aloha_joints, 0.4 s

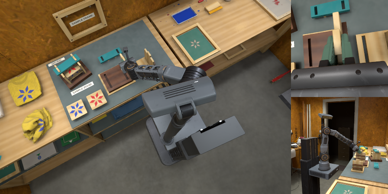R joints -41 -1 125 -74 29 -86, 459 231 200, 80 8 -60, 10 -99 1, 12. Torso joints 472. Base. Camera -148 311 1168, 33 -10 -94, -39 -92 -3
[-0.715, -0.020, 2.181, -1.289, 0.505, -1.494, 0.13, 0.472, 0.000, 0.000, 0.000]

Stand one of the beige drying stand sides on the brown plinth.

[-0.899, 0.184, 1.942, -1.217, 0.658, -1.463, 0.00, 0.472, 0.000, 0.000, 0.000]
